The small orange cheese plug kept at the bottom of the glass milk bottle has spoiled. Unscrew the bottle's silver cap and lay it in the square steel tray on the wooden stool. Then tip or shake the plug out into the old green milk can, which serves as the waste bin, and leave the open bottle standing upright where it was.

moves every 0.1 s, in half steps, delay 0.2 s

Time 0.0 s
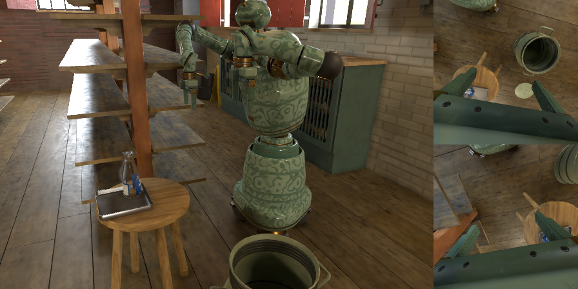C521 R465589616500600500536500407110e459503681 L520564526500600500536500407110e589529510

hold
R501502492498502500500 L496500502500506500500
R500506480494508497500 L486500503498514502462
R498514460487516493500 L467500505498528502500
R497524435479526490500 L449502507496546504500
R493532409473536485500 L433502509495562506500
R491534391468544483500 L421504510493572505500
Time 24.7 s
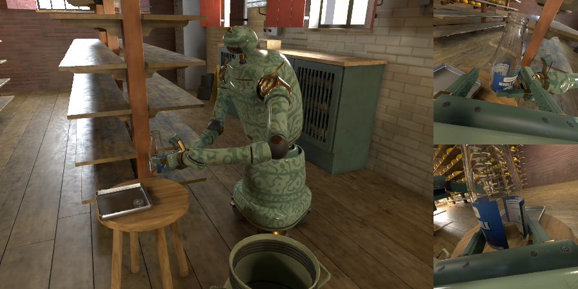C521 R431643554446500416416500554070e497632663 L442626551434526570573500569102e551602514

L461516546
L459516546
L466514539
L475508530
L484504518
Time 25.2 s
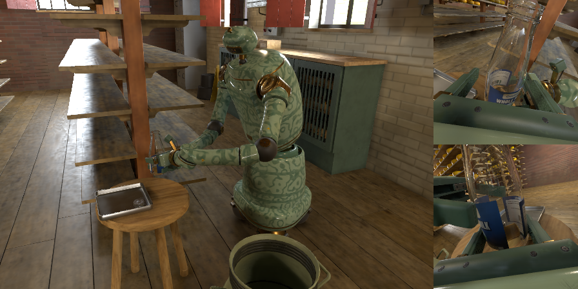C521 R431643554446500416416500554070e497632663 L433630560434526570573500568102e543606518

L491502511
L497500506
hold
hold
L502498500500500500460
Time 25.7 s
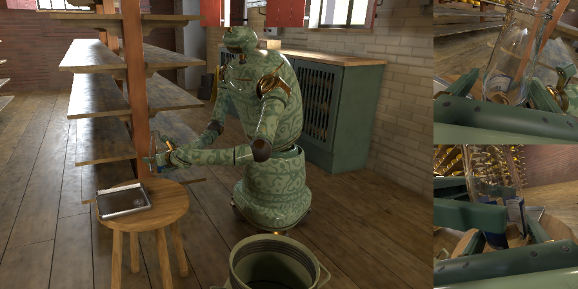C521 R431643554446500416416500554070e497632663 L429631564434526570573500569102e538607521

L500498500500500500460
L500498500500500500460
L502498502500500500490
L502498500500500500490
L502498500500500500490
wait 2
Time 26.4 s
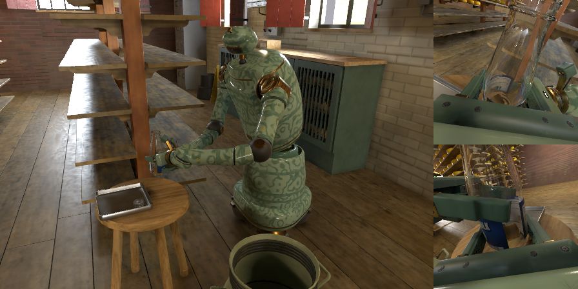C521 R431644554446500416416500554070e497632663 L429631564434526570573500569071e538607521

hold
hold
R500496500500500500540
hold
L502498502
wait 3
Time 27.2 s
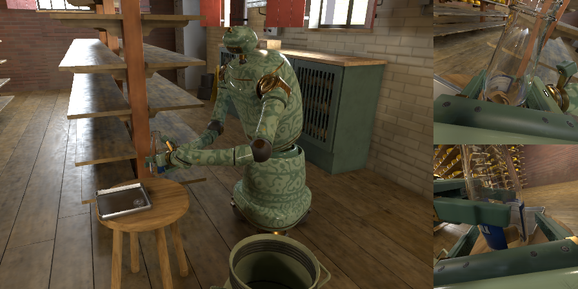C521 R431643554446500416416500554110e497632663 L430631564434526570573500569071e538608521

R506498505
R509498511
R516498524 L502496498
R524500537 L504496496500498500500
R533498552 L516496484498492502500
R540496562 L532496465496484502500
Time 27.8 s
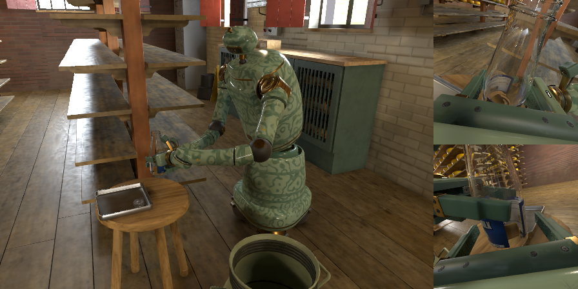C521 R433643557446500416416500554110e500634664 L429631564434526570573500569071e538608521

R540496562 L550494441494472503500
R536498556 L569494421491462505500
R530498543 L582494406491458505500
R521498530 L589494401491456505500
R510498515 L587494403489456505500
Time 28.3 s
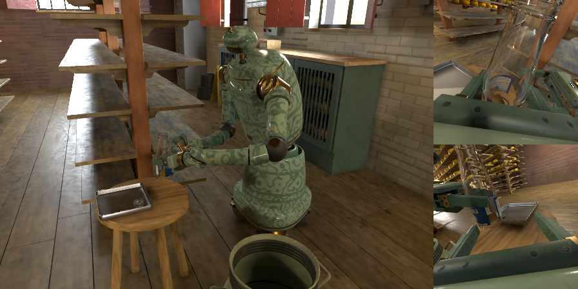C521 R442643571446501416416500554110e515639676 L439631552421527554557505582071e555604515

R503498506 L580496408489458505500
R502498502 L578496412487462505500
L580500412486466503500
L580502410482468502500
L584510406476472499500
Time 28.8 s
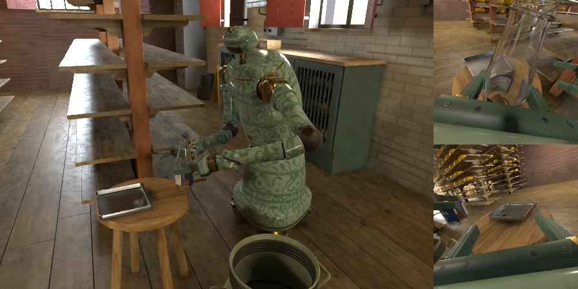C521 R445643576446500416416500554110e518640680 L464630524405527514519516597071e587591513

L593514399470474497500
L597516396466476496500
L598518394464478494500
L600520392464478494500
L602520392464478494500
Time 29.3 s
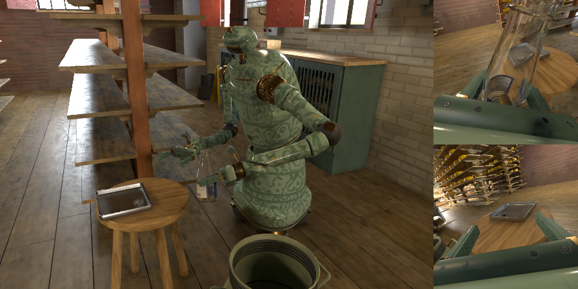C521 R445643575446500416416500554110e518640680 L487633499405528485497540592071e607595526

L604518394464476494500
L603518396464476494500
L603518396464478494500
L603520398466478494500
L603520400466478494500
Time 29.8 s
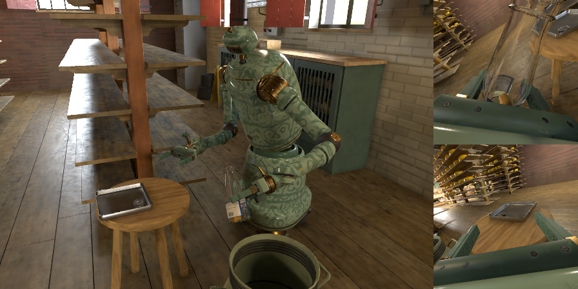C521 R445643575446500416416500554110e518640679 L512638472412524459484568572071e609615547

L603518400466478494500
L601518402466478494500
L601518404466478494500
L594516411468478497500
L583514422472480497500
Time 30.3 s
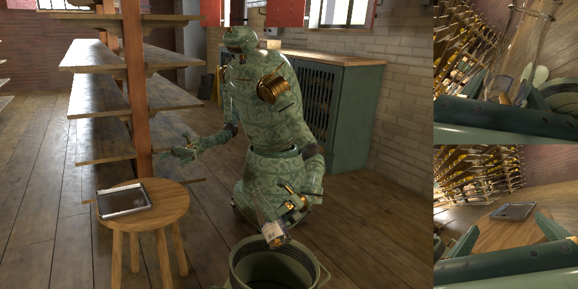C521 R445643575446501416416500554110e518640679 L538642445423512437478587543071e594626549

L558512444480486498500
L538506464486490499500
L518504482
L507502495498498500500
hold
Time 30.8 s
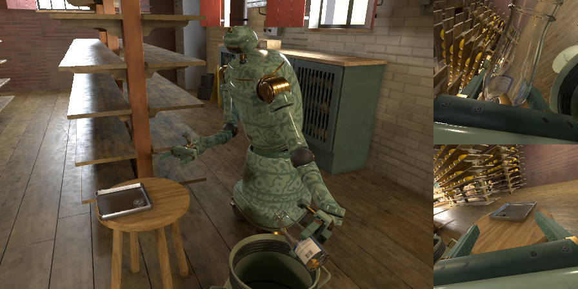C521 R445643575446500416416500554110e518640679 L555645429432500426476595522071e584624538

hold
L500500502497500494500
L502502500491502487500
L502508498484502476500
L502512496477502467500
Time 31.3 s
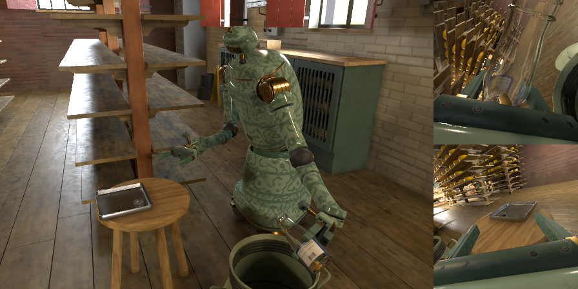C521 R445643575446500416416500554110e518640679 L555645428433500426478595521071e584624538

L500514498476504457500
L496514498479506450500
L492514497486508446500
L488514497492508447500
L484512496495510447500
